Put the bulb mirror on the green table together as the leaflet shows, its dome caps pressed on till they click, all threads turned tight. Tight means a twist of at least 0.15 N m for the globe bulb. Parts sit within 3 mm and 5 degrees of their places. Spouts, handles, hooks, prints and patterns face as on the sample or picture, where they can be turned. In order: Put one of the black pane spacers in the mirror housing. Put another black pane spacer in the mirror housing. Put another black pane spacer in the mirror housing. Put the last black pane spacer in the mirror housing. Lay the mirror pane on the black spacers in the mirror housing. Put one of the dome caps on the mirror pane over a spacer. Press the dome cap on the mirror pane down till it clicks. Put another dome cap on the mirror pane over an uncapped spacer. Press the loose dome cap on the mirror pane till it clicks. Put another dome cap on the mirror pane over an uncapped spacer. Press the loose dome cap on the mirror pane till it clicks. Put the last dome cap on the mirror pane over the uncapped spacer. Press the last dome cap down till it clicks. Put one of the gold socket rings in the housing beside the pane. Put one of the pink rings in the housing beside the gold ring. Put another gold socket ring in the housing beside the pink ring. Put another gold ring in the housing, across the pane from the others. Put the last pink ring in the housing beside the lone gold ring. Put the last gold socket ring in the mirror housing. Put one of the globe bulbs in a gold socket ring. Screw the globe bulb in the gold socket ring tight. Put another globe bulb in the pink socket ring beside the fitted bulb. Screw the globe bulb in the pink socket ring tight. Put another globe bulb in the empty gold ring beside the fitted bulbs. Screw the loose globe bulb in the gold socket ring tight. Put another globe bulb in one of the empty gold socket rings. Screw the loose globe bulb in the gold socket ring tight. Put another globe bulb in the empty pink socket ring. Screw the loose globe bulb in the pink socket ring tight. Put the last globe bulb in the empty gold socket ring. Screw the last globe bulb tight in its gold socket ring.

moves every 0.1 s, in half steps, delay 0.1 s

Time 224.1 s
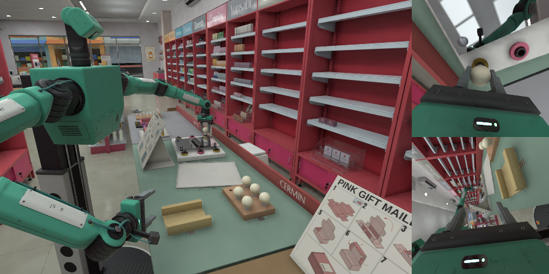C518 R454614422531516594499599483074e370543352 L497641708499600500412499548044e422550667

L498494500500550498500
L496494497500526500500
hold
hold
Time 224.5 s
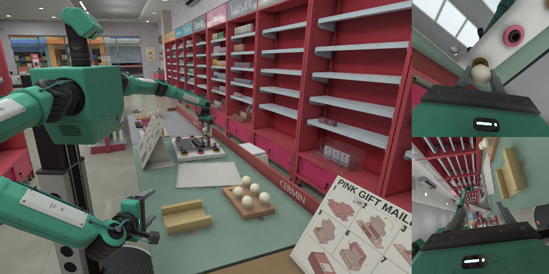C518 R454614422531516594499599483074e370543352 L497641708499600500425500566044e422550667

hold
hold
L496494499500502500516
hold
L498496498
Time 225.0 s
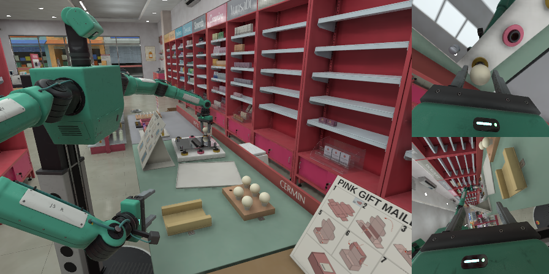C518 R454614422531516594499599483074e370543352 L497641708499600500426500567060e422550667

hold
L498492498500496500500
L498480500500490500500
L498464500500480500500
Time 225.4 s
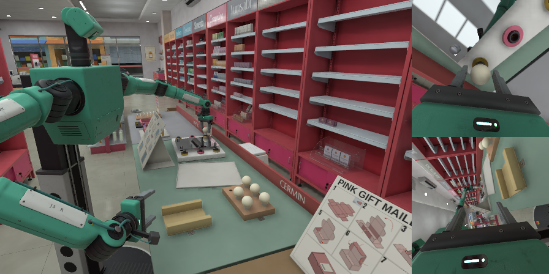C518 R454614422531516594499599483074e370543352 L497638708499600500422499563060e421550667

L498448500500472500500e489472506
L499442494500468500500
L500446486500464500500
L506456465500466500500
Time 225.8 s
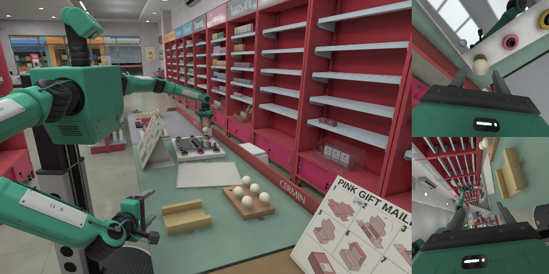C518 R454614422531516594499599483074e370543352 L497628707499600500410500544060e417544669

L514466433500470500500
L520478408500474500500
L522490396500476500500
L523496392500478500500
